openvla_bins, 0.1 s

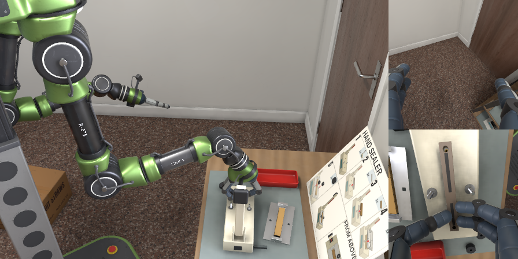R 147 220 1258, 1 80 60, -99 -7 11, 5, tips 0 -10 129, 12 11 131, -12 11 131. L -168 -119 1596, 54 7 84, 77 36 -52, 126, tips 0 75 145, 12 -74 147, -12 -74 147. Base. Camera 1010, -3 -80 -60

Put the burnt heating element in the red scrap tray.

128 126 126 128 128 128 1 128 128 128 128 128 128 128 128 128 128 128 128 128 128 128 255 128 128 128 128 128 128 128 128 128 128 128 128
